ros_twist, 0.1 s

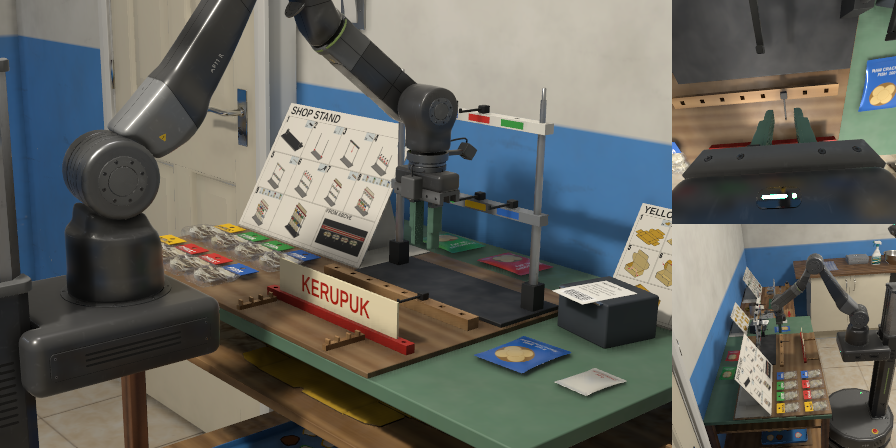R 566 -146 138, 0 0 -100, 1 -100 0, 28. Base. Camera -607 -1383 617, 60 76 -26, 78 -62 1

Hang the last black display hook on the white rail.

twist: {linear: {x: -0.006, y: -0.005, z: -0.162}, angular: {x: 0.00, y: 0.00, z: 0.00}}
gripper: {position: 0.028}
cmd_vel: {linear: {x: 0.000, y: 0.000}, angular: {z: 0.00}}
